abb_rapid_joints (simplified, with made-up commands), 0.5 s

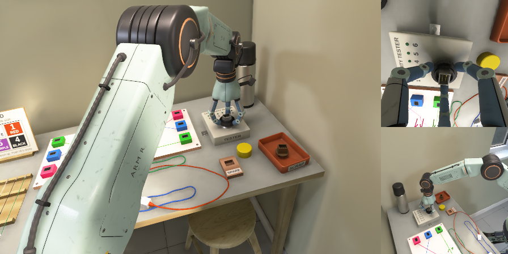R joints -4 41 65 -1 63 167, 605 47 67, 0 0 -100, -95 -30 0, 46, tips 0 -31 146, 26 15 146, -28 16 147. Torso joints 153. Base. Camera -18 -202 554, 67 43 -60, 46 -88 -12
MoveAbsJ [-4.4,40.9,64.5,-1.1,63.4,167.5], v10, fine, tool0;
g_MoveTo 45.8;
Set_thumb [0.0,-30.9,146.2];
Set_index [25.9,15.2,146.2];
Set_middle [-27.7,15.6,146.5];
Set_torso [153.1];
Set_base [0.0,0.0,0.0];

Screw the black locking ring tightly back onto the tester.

MoveAbsJ [-4.4,40.9,64.6,-0.9,63.4,167.3], v10, fine, tool0;
g_MoveTo 63.3;
Set_thumb [0.0,-39.7,146.3];
Set_index [34.1,20.0,146.3];
Set_middle [-34.7,19.4,146.5];
